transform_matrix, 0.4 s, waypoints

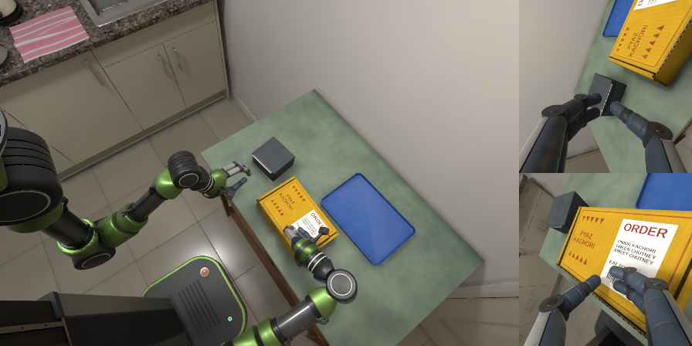R 521 -41 966, 23 61 -75, 48 -75 -46, 13, tips 0 -15 145, 12 14 146, -12 17 147. L 475 187 1021, 85 -1 -53, -50 -33 -80, 12, tips 0 15 145, 12 -14 146, -12 -14 147. Base. Camera 309 -145 1830, 24 35 -90, 84 -55 1
right matrix: 0.848 0.475 0.235 0.521 0.250 -0.749 0.614 -0.041 0.467 -0.462 -0.754 0.966; gripper: 0.013; thumb: 0.000 -0.015 0.145; index: 0.012 0.014 0.146; middle: -0.012 0.017 0.147
left matrix: 0.167 -0.505 0.847 0.475 -0.942 -0.334 -0.014 0.187 0.290 -0.796 -0.531 1.021; gripper: 0.012; thumb: 0.000 0.015 0.145; index: 0.012 -0.014 0.146; middle: -0.012 -0.014 0.147
base: 0.000 0.000 0.000

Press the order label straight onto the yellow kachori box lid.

right matrix: 0.855 0.468 0.224 0.570 0.247 -0.746 0.618 -0.039 0.457 -0.473 -0.753 0.959; gripper: 0.022; middle: -0.012 0.033 0.152
left matrix: 0.172 -0.499 0.849 0.475 -0.940 -0.340 -0.009 0.191 0.293 -0.797 -0.528 1.022; thumb: 0.000 0.016 0.146; index: 0.012 -0.013 0.146
